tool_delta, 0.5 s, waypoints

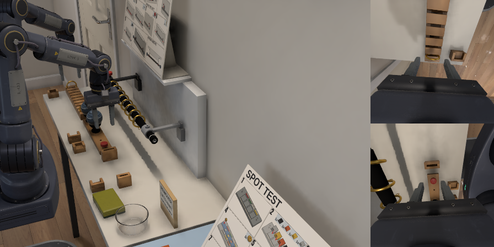R -291 828 1558, 0 100 -1, -92 0 -39, 44. L -515 873 2082, 0 100 0, -92 0 -40, 62. Base. Camera 954, -1 47 88, 100 2 0

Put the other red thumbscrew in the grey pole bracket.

R470501557500499500500 L500500500 B500500500
